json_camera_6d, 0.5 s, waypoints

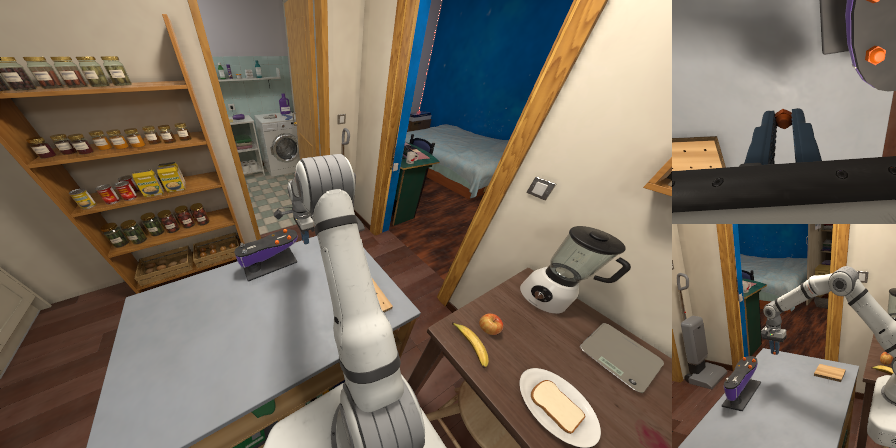R -124 62 904, 1 80 60, -43 -54 72, 15. Base. Camera 791, 0 -79 -61
{"arm": {"position": [-0.124, 0.062, 0.904], "rotation": [-0.900, 0.267, -0.344, -0.435, -0.538, 0.722], "gripper": 0.015}, "base": [0.000, 0.000, 0.000]}

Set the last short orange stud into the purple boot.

{"arm": {"position": [-0.254, 0.011, 0.959], "rotation": [-0.275, 0.582, -0.765, -0.961, -0.166, 0.219], "gripper": 0.000}, "base": [0.000, 0.000, 0.000]}
